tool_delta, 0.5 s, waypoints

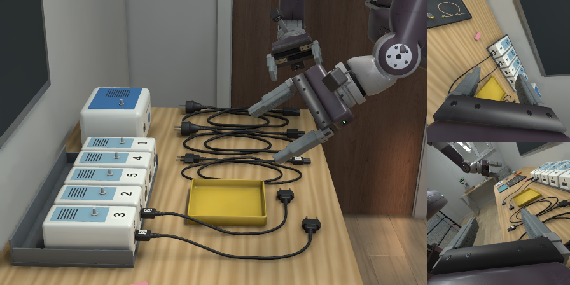R 188 444 1453, -6 14 -99, -94 33 10, 94. L 91 401 960, -82 57 1, -42 -61 67, 77. Camera 622, 0 40 92, 100 -1 0

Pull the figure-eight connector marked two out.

R500500500500500500500 L482518555505498422493
